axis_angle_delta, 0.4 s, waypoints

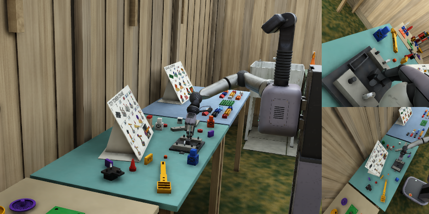R 460 -110 43, 2 2 -100, 2 100 2, 40, tips 13 12 105, 20 65 105, 6 65 105, -9 35 48. Base. Camera 70 1680 651, 29 -93 -25, -95 -31 4

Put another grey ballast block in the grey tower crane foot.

position: 0.9 -6.2 8.3; rotation: 0.00 0.00 -1.00 16.3; gripper: 5.4; thumb: -0.1 -0.6 0.0; index: 0.0 0.8 0.0; middle: 0.0 0.8 0.0; ring: 0.0 -0.2 0.7
base: 0.0 0.0 0.0
